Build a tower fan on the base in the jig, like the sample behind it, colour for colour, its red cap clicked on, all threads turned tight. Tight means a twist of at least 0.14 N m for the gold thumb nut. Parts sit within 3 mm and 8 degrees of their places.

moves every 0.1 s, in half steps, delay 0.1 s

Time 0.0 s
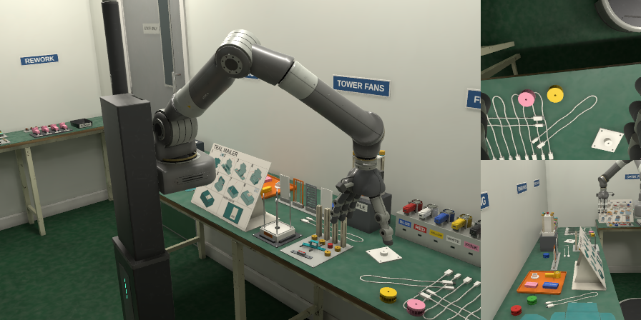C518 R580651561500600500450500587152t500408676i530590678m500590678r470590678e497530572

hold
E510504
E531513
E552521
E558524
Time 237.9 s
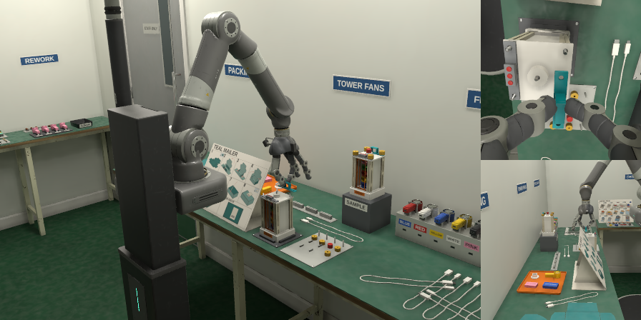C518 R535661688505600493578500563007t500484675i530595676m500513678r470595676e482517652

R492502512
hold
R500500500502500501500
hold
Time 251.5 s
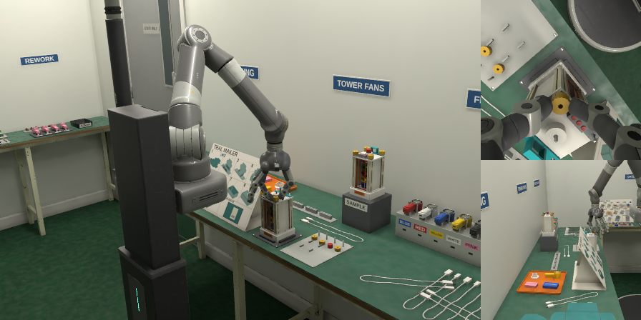C518 R525670671500600500400500505016t500479675i530595676m500518678r470594677e458529681

hold
hold
R498500499
Rt500506498m500490497
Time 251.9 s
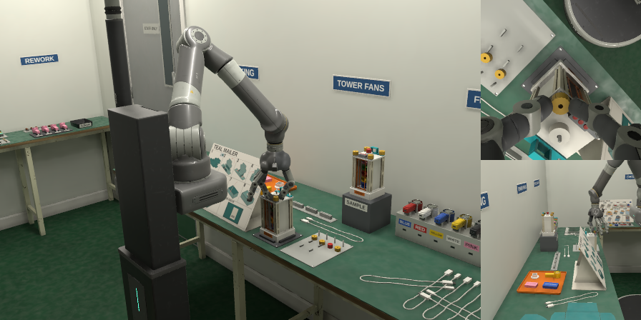C518 R525670671500600500401500514016t500479675i530595676m500518678r470594677e457530682

R501502498t500502499m500497499
R501502498500492500500t500499500m500501500
R501502498500454500500t500498500m500502500
R501500498500416500500t500498500m500502500
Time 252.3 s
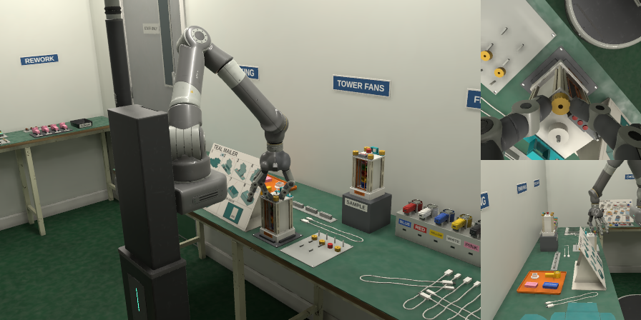C518 R525670671500600500400500507019t500477675i530595676m500520678r470594677e457530682

R500500500500400500500e536466451
R499500502500396500500t500499500
R500500500500396500500
R500498500500398500500
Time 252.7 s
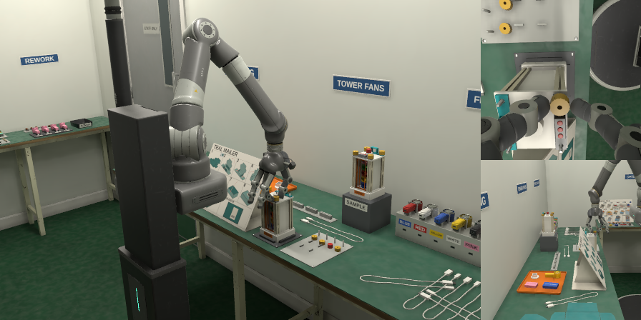C518 R526670671500600500424500435022t500475676i530595676m500521678r470594677e465523672

R500498500500398500500i500512494m500502500r500513494
R500500500500404500500i500515492r500516492
R500500500500440500500i500517490m500501500r500516490
Ri500516489r500511492
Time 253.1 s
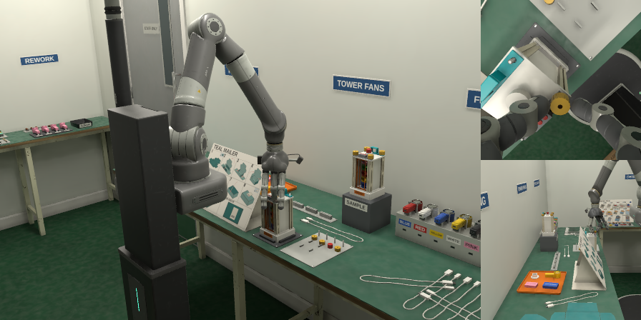C518 R526670671500600500487500401024t500475676i530607670m500523678r470607671e471519664

Ri500513490r500512491
Ri500510492r500512491
Ri500506495
Rt500504500i500504497m500495500r500505496
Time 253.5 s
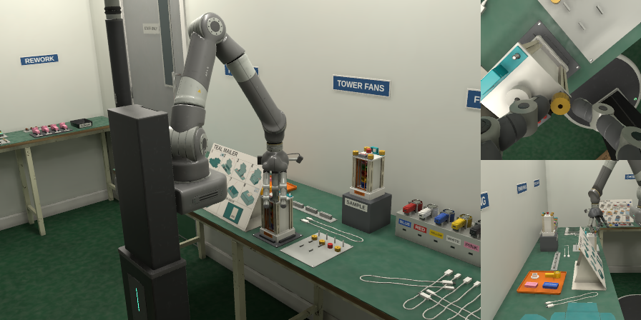C518 R526670671500600500490500401024t500475676i530622659m500523678r470622660e471519663

hold
R500500500500508500500t500504500m500495500
R500500500500544500500t500501499m500497498
R500500500500584500500t500505498i500497503m500491496r500498501
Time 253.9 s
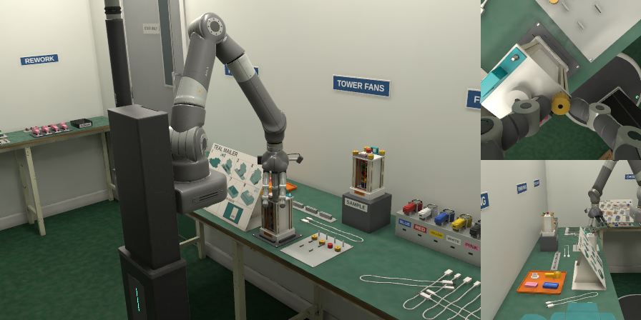C518 R526670671500600500483500402019t500477676i530625657m500519679r470624658e471519663

R500500500500600500500t500508497i500492506m500487495r500494505
R500500500500604500500t500509497i500491508m500487495r500491507
R501500498500604500500t500509497i500492506m500487495r500493506
R500500500500602500500i500492506r500495504
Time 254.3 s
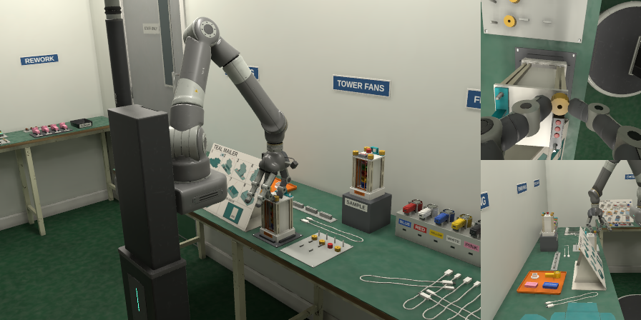C518 R525670671500600500419500441016t500478675i530617663m500518677r470613667e465522671

R500500500500602500500t500509497i500492506r500497502e468530544
R501500498500596500500i500492505
R501498498500560500500i500492505r500498501
Rr500498501
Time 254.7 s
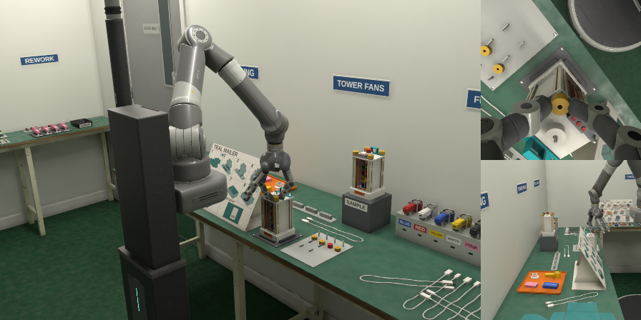C518 R526670671500600500401500511016t500478675i530607670m500518677r470609670e458529681

Ri500494503r500497502
Rr500496503
hold
Rt500507498i500498501m500490497r500499501
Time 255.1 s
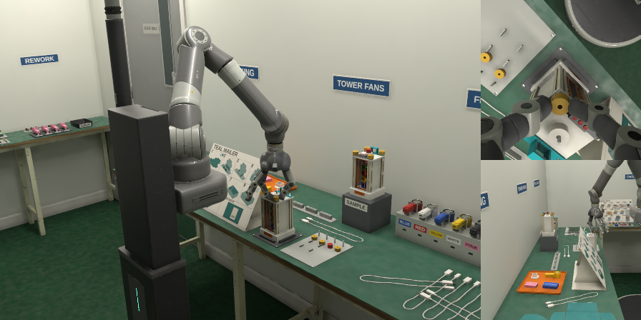C518 R526670671500600500401500514016t500478675i530601674m500518677r470606671e457530682

R501500498t500502499i500501500m500497499r500501499
R501500498500492500500t500499500i500502499m500501500r500502498
R499500497500456500500t500498500m500502500r500504498
R499500497500418500500t500498500r500503498
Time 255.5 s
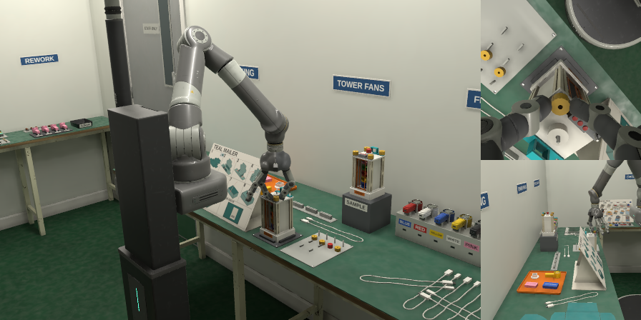C518 R526670671500600500400500506019t500477676i530601674m500519678r470602674e458530682

R500500500500400500500r500505497
R499500502500396500500r500502499
R499500502500396500500
R500500500500396500500
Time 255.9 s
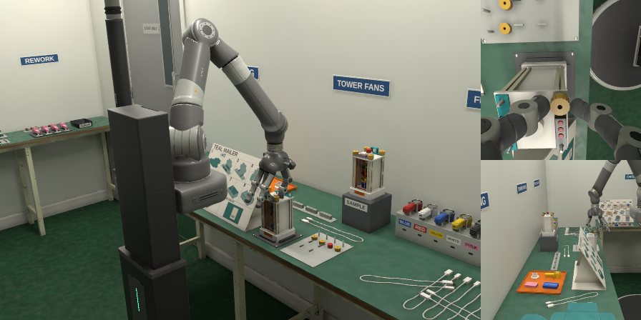C518 R525670671500600500424500435022t500475676i530602673m500520678r470607671e464524673

R501498498500396500500t500501500
R500498500500404500500t500501500i500510494m500502500r500506495
R500500500500442500500t500501500
R500500500500482500500t500499500i500510493r500509494
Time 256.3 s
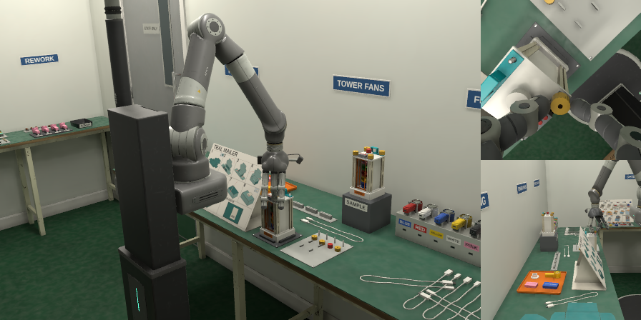C518 R526670671500600500482500402022t500476676i530604672m500521678r470608671e470519664

Rt500499500i500508494r500509494
Ri500507495r500507495
Rt500504500i500511491m500496500r500508493
hold
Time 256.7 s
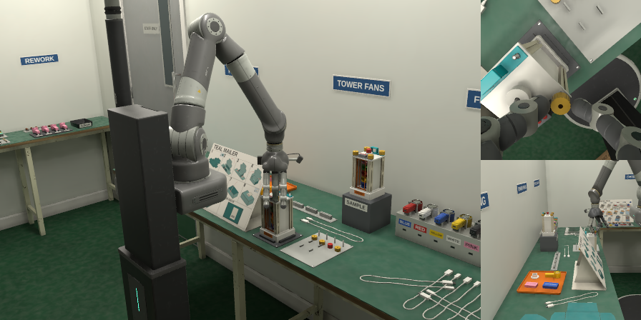C518 R526670671500600500490500401023t500475676i530617663m500522678r470619662e471519663

R500500500500508500500t500504500i500506495m500496500
R500500500500546500500t500501499m500497499
R500500500500584500500t500504498i500496504m500492497r500501499e483510524
R500500500500600500500t500508497i500493506m500487495r500496503
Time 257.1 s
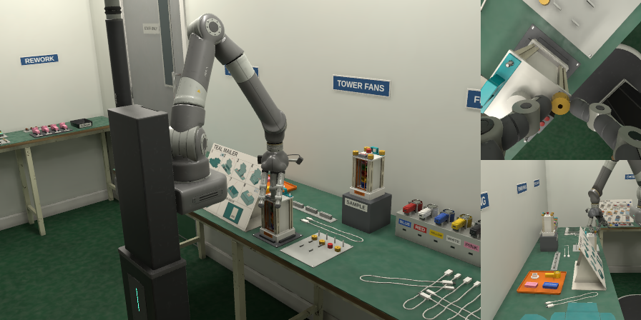C518 R526670671500600500475500403019t500478676i530625657m500519678r470621660e470519665

R500500500500604500500t500509497i500493506m500487495r500493506
R500500500500604500500t500510497i500492506m500487495r500492506
R501500498500604500500i500492506r500495504
R501500498500604500500i500492506r500496503
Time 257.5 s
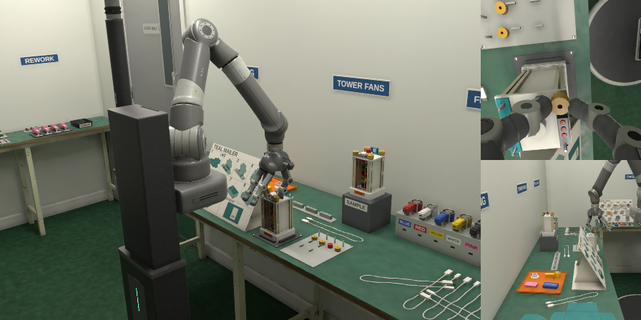C518 R525670671500600500409500459016t500478675i530616664m500518677r470612667e464524673

R501500498500596500500i500492505r500496503
R501500498500558500500i500492505r500497502
R499498497500518500500i500493504
R499498497500502500500i500493504
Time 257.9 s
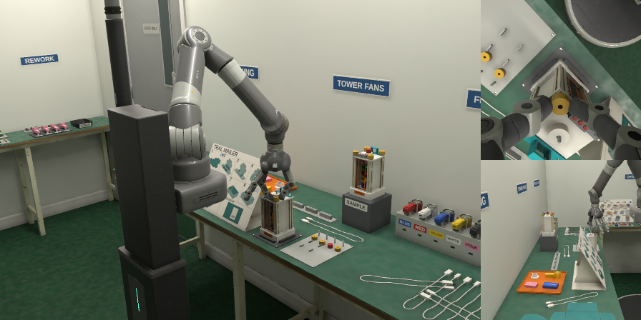C518 R526670671500600500401500514016t500479675i530606671m500518677r470608671e458530682

hold
Ri500495502
hold
Rt500506498m500492497r500502499
Rt500502499i500502500m500497499r500501500
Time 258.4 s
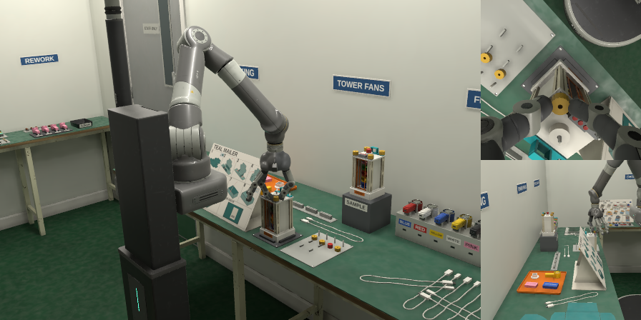C518 R526670671500600500401500514016t500479675i530598675m500518677r470605672e458530682

R501500498498492499500t500499500i500503499m500501500
R501500498498456499500t500498500m500502500
R498500499500416500500t500498500
R499500497500398500500
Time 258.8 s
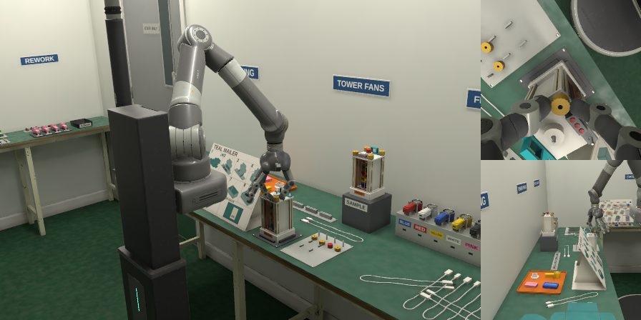C518 R526670671500600499400500490020t500476676i530601674m500520678r470605672e459529681

R500500500500396500500
R499500502500396500500
R500500500500396500500
R501498498500396500500i500503498m500501500r500503498
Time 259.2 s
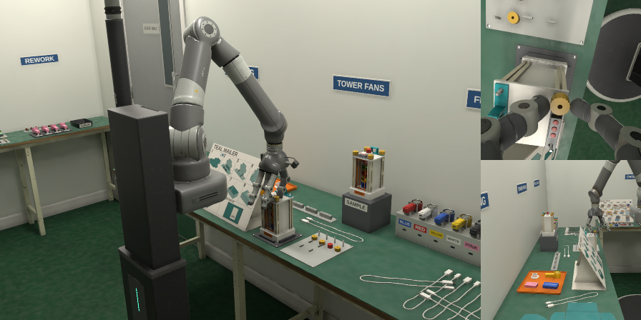C518 R525670671501600500438500421022t500476676i530601674m500520678r470605672e466522671

R500498500500404500500i500510494r500508494
R499500502500442500500m500501500
Ri500511493m500501500r500507495
Ri500508495r500506496
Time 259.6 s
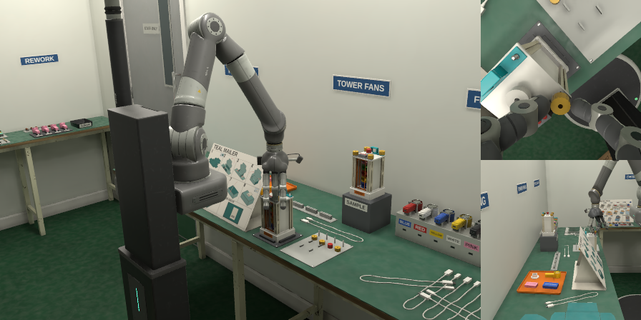C518 R525670671501600500490500401023t500476676i530610669m500521678r470607671e471519663

hold
R501500498500500500500t500504500i500511491m500497500r500516487
Rm500496500
R500500500499508502500t500504500m500496500
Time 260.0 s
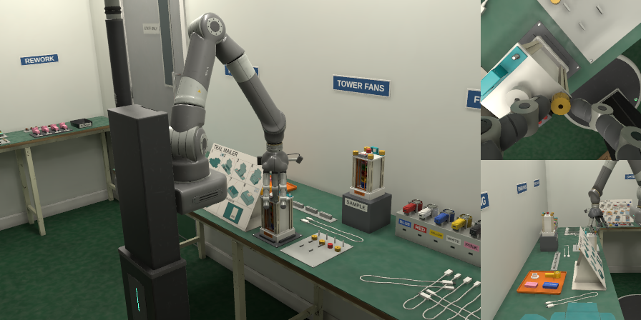C518 R526670671501600500490500401021t500477676i530620661m500521678r470617663e471519663

R500500500501546503500t500502499i500502498m500497499r500504496
R500500500500584500500t500504498i500497502m500493497r500499500
R501500498500600500500t500507497i500492507m500489495r500495504e476516532
R500500500500604500500t500508497i500492506m500488495r500493505
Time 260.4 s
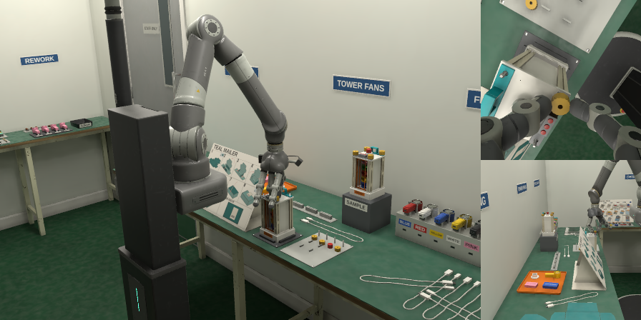C518 R526670671500600500457500410018t500478676i530623658m500519678r470620661e469520667

R501500498500604500500t500508497i500492506r500494504
R500498500500604500500t500509497i500492506m500488496r500496503
R500498500500604500500i500492505
R501498498498596499500i500492505r500502499
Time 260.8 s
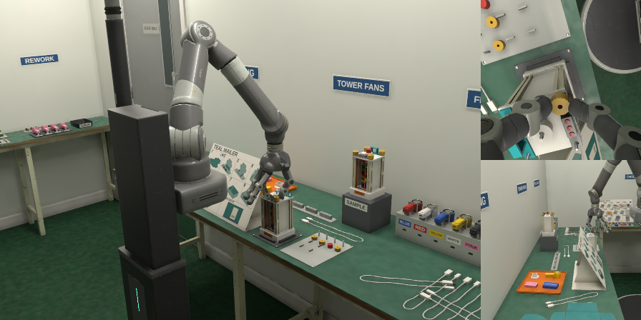C518 R526670671500600501402500478017t500478675i530612667m500518677r470607671e462526676

R501498498498558499500i500492505
R501500498500518500500i500492505
Rt500507498i500492505m500490497r500499500
R499498497t500504499i500495503m500494498
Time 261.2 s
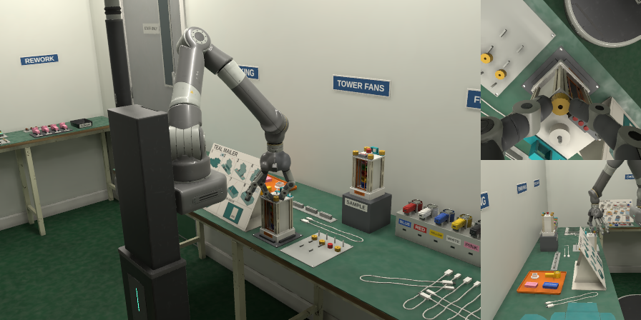C518 R526670671500600500401500515016t500479675i530602673m500518677r470608670e457531683

Rt500505498m500493497r500498501
Rt500506498m500491497r500495503
Rt500506498m500492497r500494503
Rr500496502
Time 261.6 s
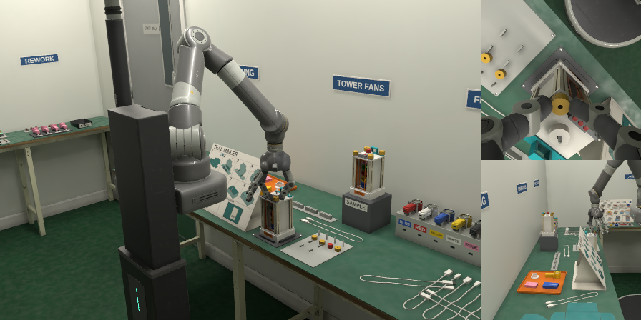C518 R526670671500600500401500514017t500478676i530599675m500518677r470604672e457531682

Rt500503499m500496499r500501500
Rt500499500m500501500r500504498
R501500498500472500500t500498500m500502500
R500500500500430500500t500498500m500502500e528470463
R500500500500404500500
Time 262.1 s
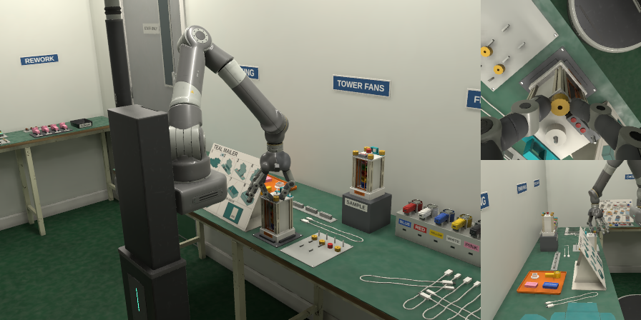C518 R526670671500600500400500498020t500476676i530599675m500520678r470605672e458530681

R500500500500396500500
R500500500500396500500
R500498500500396500500
R500498500500398500500
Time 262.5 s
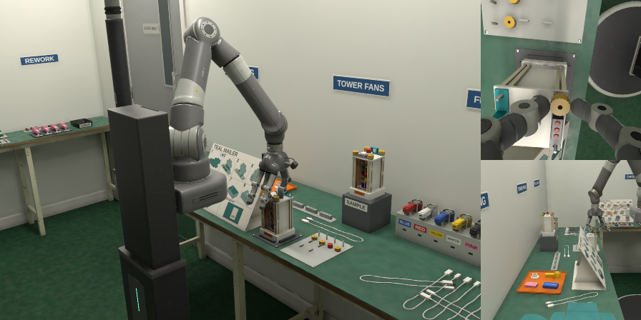C518 R526670671500600500432500427022t500476676i530599675m500521678r470605672e466522671

R500500500500398500500i500510494m500501500r500507495
R500500500500424500500i500514491r500511493
R500500500500468500500i500514491r500511492
Ri500513491m500501500r500510493
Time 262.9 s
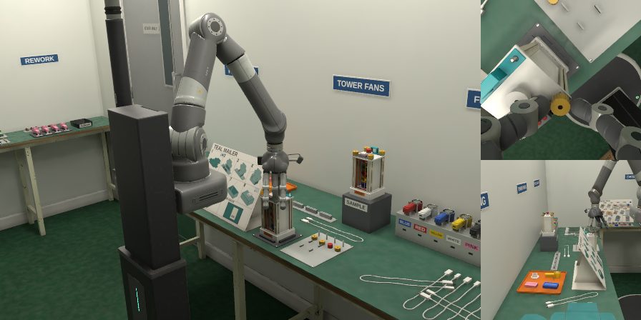C518 R526670671500600500489500401023t500476676i530609669m500522678r470613666e471519663

Rt500499500i500511492r500508494
hold
Rt500501500i500506494r500504496
Rt500505500m500496500r500503497
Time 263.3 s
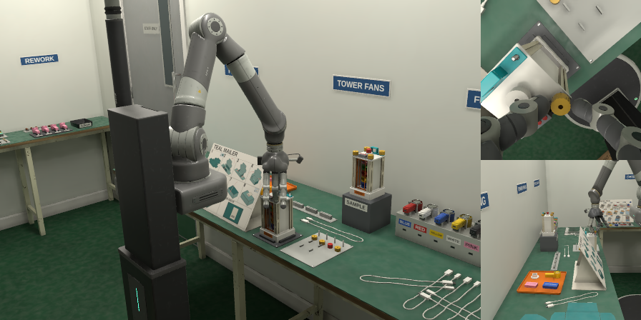C518 R526670671500600500489500401024t500475676i530621660m500522678r470621660e471519663

R500500500501500503500
R500500500501528503500t500504500m500496500
R500500500500570500500t500501499m500498499
R498500499498596499500t500504498i500503498m500493497r500501499
